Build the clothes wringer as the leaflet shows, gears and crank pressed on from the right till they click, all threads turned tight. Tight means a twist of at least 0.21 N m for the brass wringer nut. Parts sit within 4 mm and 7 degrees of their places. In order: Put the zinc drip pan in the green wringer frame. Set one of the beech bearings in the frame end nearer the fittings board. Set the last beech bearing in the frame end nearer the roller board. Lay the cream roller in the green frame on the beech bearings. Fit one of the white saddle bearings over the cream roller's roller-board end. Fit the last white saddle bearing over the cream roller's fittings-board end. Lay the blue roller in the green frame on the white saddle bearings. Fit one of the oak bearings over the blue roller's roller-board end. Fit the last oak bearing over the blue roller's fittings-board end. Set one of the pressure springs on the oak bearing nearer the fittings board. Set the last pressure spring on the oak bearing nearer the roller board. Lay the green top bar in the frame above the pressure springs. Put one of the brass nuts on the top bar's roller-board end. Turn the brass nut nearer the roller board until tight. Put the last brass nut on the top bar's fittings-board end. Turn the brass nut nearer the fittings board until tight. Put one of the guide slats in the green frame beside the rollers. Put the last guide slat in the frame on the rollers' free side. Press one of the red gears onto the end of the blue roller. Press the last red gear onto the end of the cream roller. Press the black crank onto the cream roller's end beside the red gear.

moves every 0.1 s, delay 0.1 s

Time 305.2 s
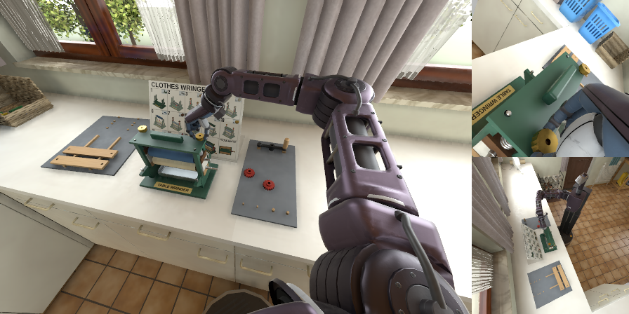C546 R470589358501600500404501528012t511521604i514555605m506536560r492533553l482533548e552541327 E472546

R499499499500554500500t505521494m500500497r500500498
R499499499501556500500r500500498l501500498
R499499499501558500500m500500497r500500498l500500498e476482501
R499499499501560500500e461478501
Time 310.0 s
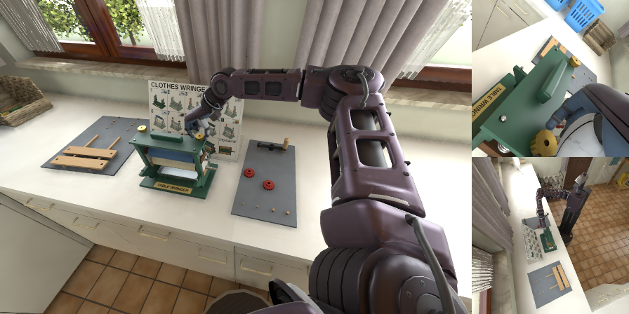C546 R469588358500600500403500523020t512517604i513562605m506536562r492534555l482533550e552538326 E472546

R500499498
hold
hold
R500500499t500509500i500492500
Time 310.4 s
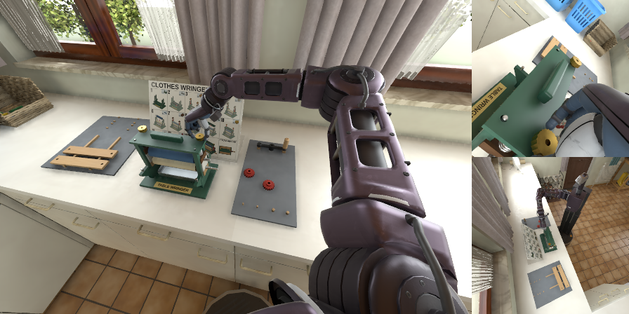C546 R470588358500600500403500524020t513517605i513562605m506536562r492534555l482533550e552538326 E472546

Rt500506499i500495499
R500499498t501515496i502486496m500500498r500500498l500500498
Rt502524491i504479492m500500497
R499499498500502500500t502525491i504477492r500500497l501500498
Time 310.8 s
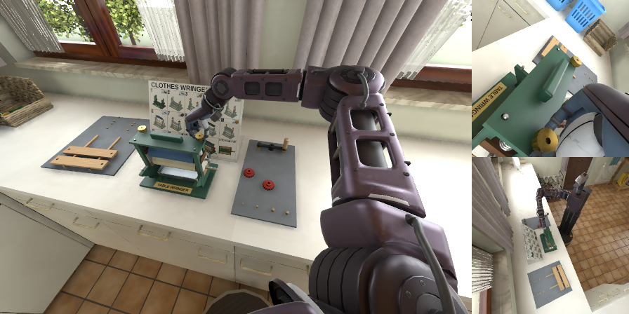C546 R470589358500600500403500524012t513522604i514556604m506536560r492534554l482533549e552538326 E472546

R499499499500508500500t502527490i503476491m500500497l501501498
R499499499500513500500t502527489i501477490m500500497r500500498
R499499499500516500500t503521493i500483494r500500498l500500498
R499499500500517500500t503523491i501481492m500500497r500500498l500500498
